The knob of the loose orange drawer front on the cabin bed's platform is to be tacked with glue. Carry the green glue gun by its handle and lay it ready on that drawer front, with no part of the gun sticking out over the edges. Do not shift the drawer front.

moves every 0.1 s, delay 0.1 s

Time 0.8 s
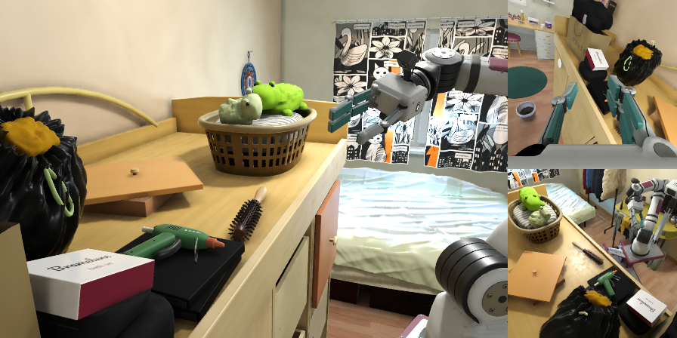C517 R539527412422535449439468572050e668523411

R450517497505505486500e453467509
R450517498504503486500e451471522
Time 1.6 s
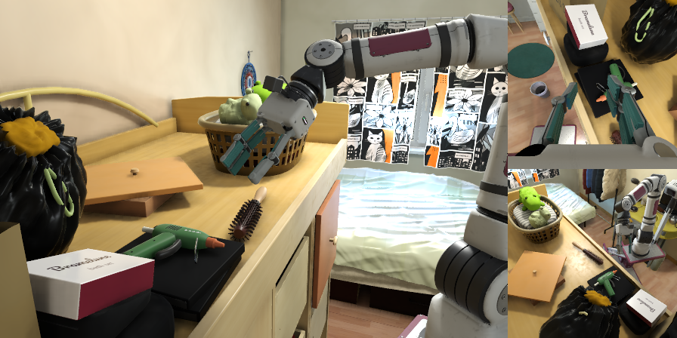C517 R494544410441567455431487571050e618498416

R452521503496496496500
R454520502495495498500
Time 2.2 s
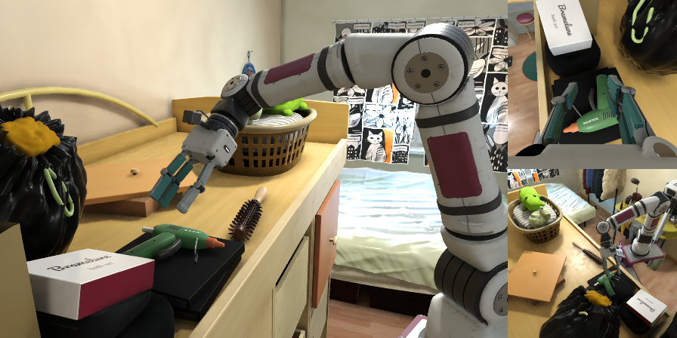C517 R463558412451563440422498563050e566501397

R485507503494498503500
R494502501
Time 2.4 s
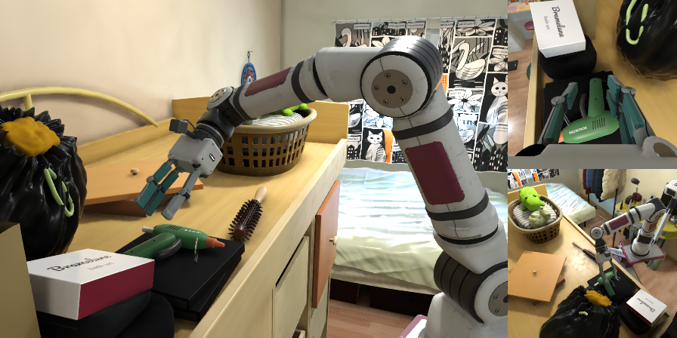C517 R458561413451559436420500560050e555505398

hold
hold
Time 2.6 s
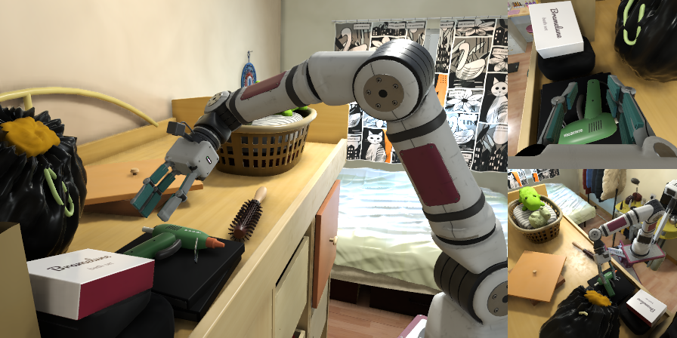C517 R457562413451558435420500560050e553507399

R502498500
hold
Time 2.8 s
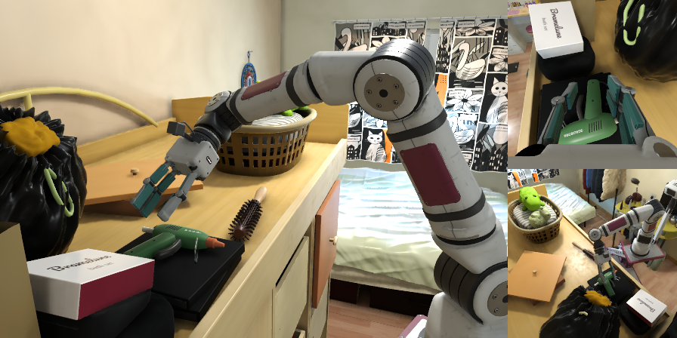C517 R457562413451558435420500560050e553507399

R502498500
R502497499
hold
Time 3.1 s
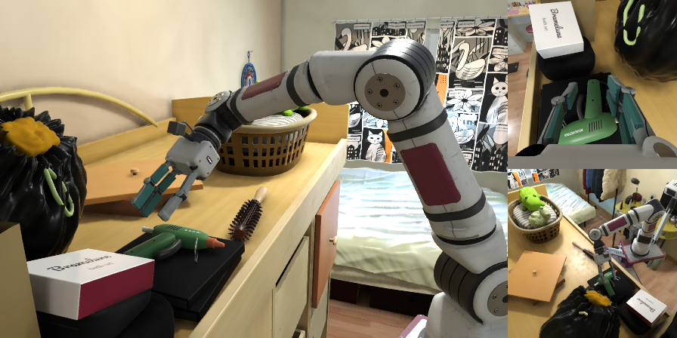C517 R457561413451558435420500560050e553507399

hold
R498506498
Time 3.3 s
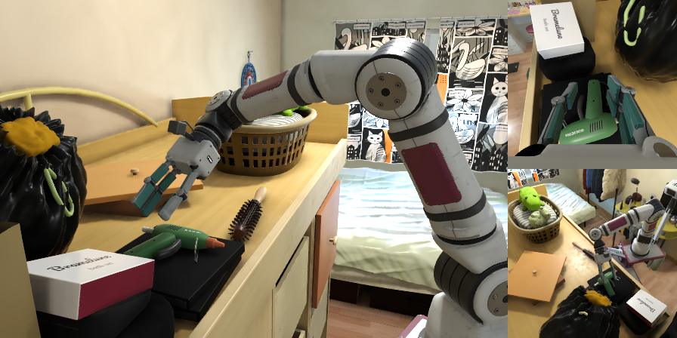C517 R457561413451558435420500560050e554506399

R494515495
R491522492
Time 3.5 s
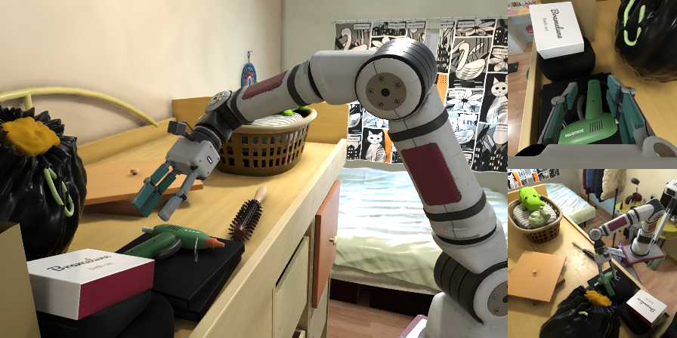C517 R457562412451558435420500560050e553507399

R491524491
R493522491
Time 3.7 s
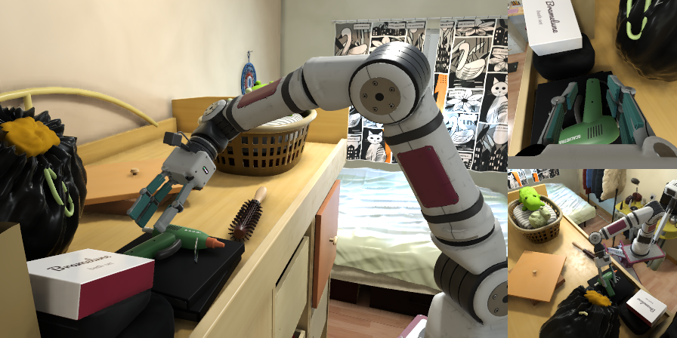C517 R454567411451558435420500560050e550508398

R496518493
R498512495
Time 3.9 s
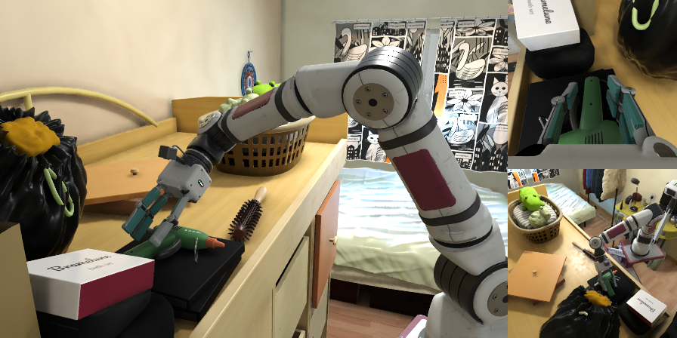C517 R452573409451558435420500560050e548510397

R498508496
R499503498
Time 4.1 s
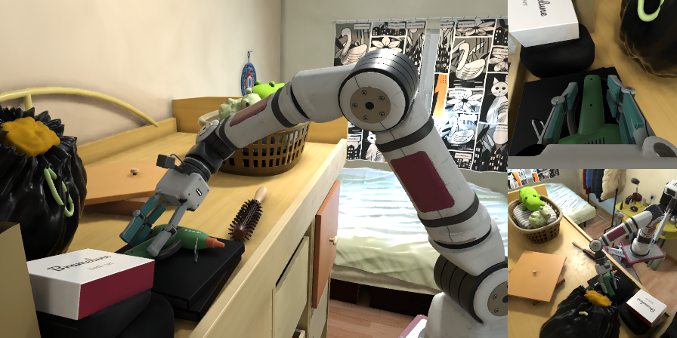C517 R452576407451558435420500560050e547510397

hold
hold
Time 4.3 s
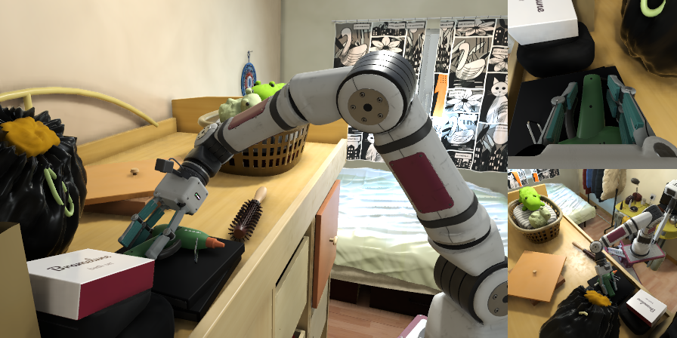C517 R451577407451558435420500560050e546511397

R501498500500501500460
R501498500500501500460
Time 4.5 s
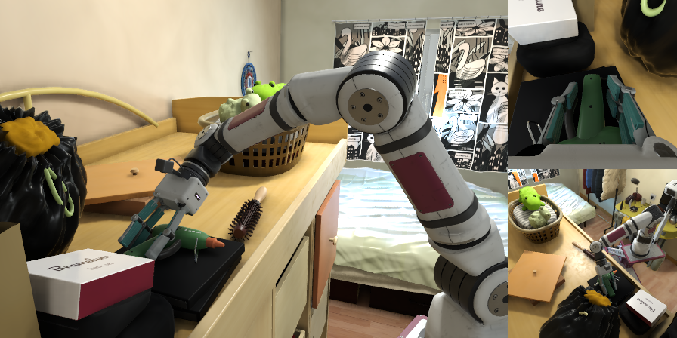C517 R451577407451558435420500560050e546511397

R501498500500500500460
R501498500500500500490
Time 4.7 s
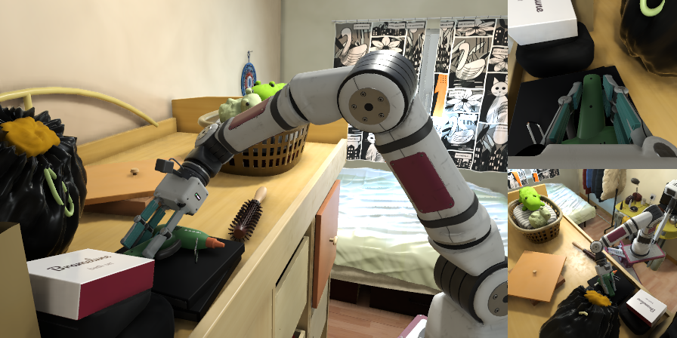C517 R451577407450558435421500561033e546511396

R501497500500500500490
R501492500500500500490
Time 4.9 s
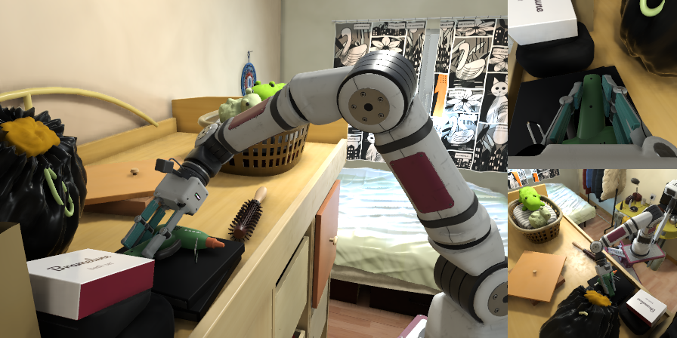C517 R451577407450558435421500561033e546511396

R501486501
R501479502
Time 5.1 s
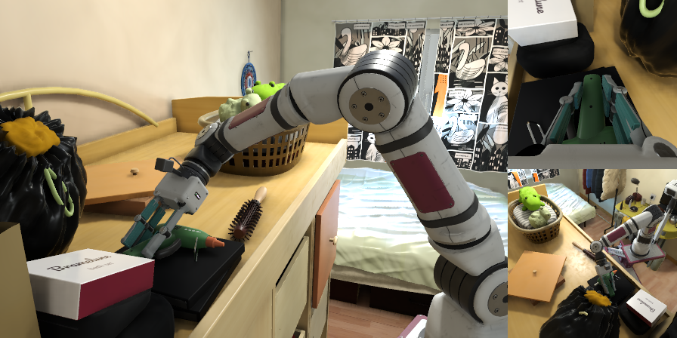C517 R451576407450558435421500561033e547510397

R500475504
R500477506501499500500
